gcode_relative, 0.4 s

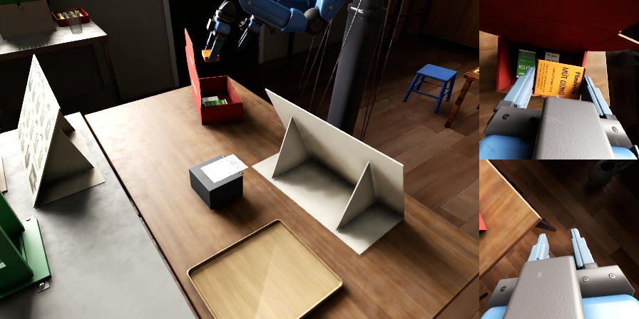R 398 -217 131, 49 -19 -85, -36 -93 0, 40. L 634 50 216, 40 -5 -92, -14 -99 0, 78. Base. Camera 984 1235 676, -29 -72 -63, -93 37 0

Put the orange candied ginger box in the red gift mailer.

T1 G91 G1 X-0.7 Y0.5 Z-40.3
T2 G91 G1 X0.0 Y0.2 Z-40.0 A0.0 B0.0 C0.0 S73.6
